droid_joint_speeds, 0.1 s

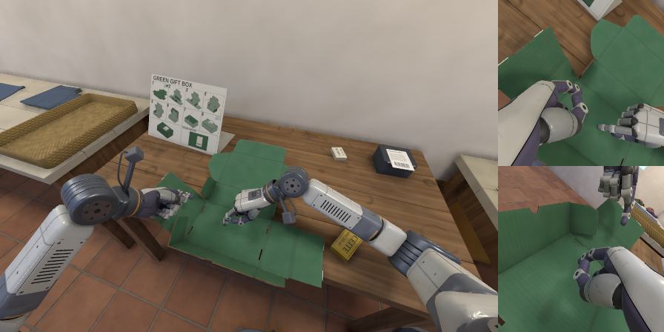R joints 33 35 -48 109 76 -63 -31, 439 -28 46, -5 21 -98, 18 97 19, 0, tips 33 77 94, 28 102 124, 6 40 64, -10 37 59, -22 38 55. L joints 21 42 -22 132 59 -85 98, 435 110 158, -12 -81 -58, -79 -28 54, 0, tips 32 -78 94, 28 -109 122, 6 -41 64, -10 -37 59, -22 -37 55. Torso joints 667. Base. Head -7 45. Camera 131 -10 602, 70 -9 -70, -12 -99 0

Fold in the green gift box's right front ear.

[-0.73, 0.53, 0.37, 0.70, 0.36, 0.65, -0.44, 1.00, 0.000, 0.000, 0.000, -0.002, 0.016, -0.012, 0.000, 0.000, 0.000, 0.000, 0.000, 0.000, 0.000, 0.000, 0.000, 0.25, -0.47, -0.70, -0.21, -0.44, -0.39, 0.17, 1.00, 0.000, 0.000, 0.000, 0.000, 0.000, 0.000, 0.000, 0.000, 0.000, 0.000, 0.000, 0.000, 0.000, 0.000, 0.000, 0.000, 0.000, 0.000, 0.00, 0.00, 0.00]
